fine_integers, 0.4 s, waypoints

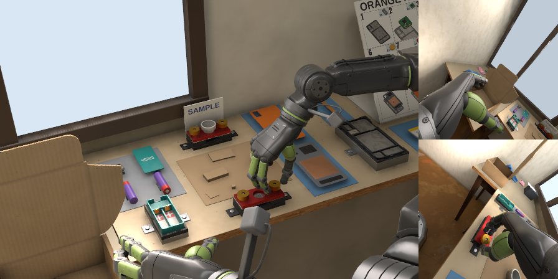R 483 -28 45, -2 -1 -100, 25 97 -2, 30, tips 15 25 124, 24 69 126, 6 69 125, -10 40 66, -22 39 59. L 275 405 289, 76 -53 -38, -60 -79 -9, 96, tips 15 12 123, 21 -106 124, 4 -106 125, -13 -107 122, -28 -104 102. Base. Camera -271 795 900, 63 -54 -56, -67 -74 -4
48278,-2784,4544,-3983,-30995,264,2963,1508,2466,12440,2418,6949,12574,636,6909,12500,-968,4023,6560,-2164,3913,5948,27502,40545,28895,22561,-8352,15541,9600,1503,1196,12309,2111,-10566,12424,399,-10620,12530,-1256,-10690,12154,-2815,-10438,10222,0,0,0

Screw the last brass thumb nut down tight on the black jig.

48233,-2756,4466,8894,-29975,109,1901,1508,2966,12440,2370,6232,12527,636,6509,12500,-967,4017,6521,-2134,3910,5932,27536,40520,28945,22563,-8363,15550,9600,1500,1195,12310,2112,-10562,12425,399,-10616,12531,-1257,-10691,12154,-2816,-10435,10223,-7,-4,3
